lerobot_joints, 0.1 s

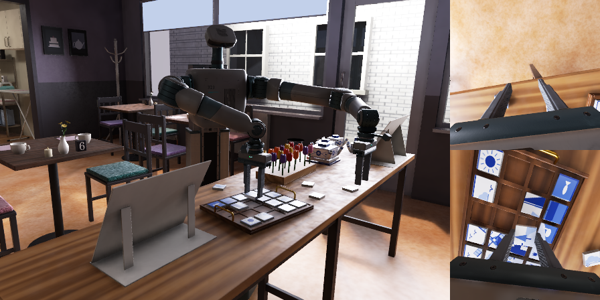R joints 93 15 -114 90 -87 67 134, 616 -33 798, -1 0 -100, -87 -49 0, 51. L joints 83 47 -90 72 87 -83 54, 704 419 833, 0 0 -100, 47 -88 0, 68. Torso joints 666. Base. Camera 1804 -591 1276, -91 33 -23, 34 94 1
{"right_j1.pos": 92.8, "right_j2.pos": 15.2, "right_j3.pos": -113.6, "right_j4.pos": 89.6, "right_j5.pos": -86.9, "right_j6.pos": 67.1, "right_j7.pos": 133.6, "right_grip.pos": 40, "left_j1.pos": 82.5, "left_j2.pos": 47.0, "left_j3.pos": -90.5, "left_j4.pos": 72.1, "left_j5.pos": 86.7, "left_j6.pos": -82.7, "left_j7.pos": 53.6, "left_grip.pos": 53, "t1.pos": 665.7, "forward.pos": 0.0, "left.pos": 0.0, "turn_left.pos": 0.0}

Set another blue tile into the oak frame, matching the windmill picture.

{"right_j1.pos": 92.1, "right_j2.pos": 15.6, "right_j3.pos": -114.2, "right_j4.pos": 88.9, "right_j5.pos": -87.4, "right_j6.pos": 66.7, "right_j7.pos": 141.2, "right_grip.pos": 33, "left_j1.pos": 82.5, "left_j2.pos": 47.0, "left_j3.pos": -90.5, "left_j4.pos": 72.0, "left_j5.pos": 86.7, "left_j6.pos": -82.7, "left_j7.pos": 53.5, "left_grip.pos": 53, "t1.pos": 665.8, "forward.pos": 0.1, "left.pos": -0.1, "turn_left.pos": 0.0}
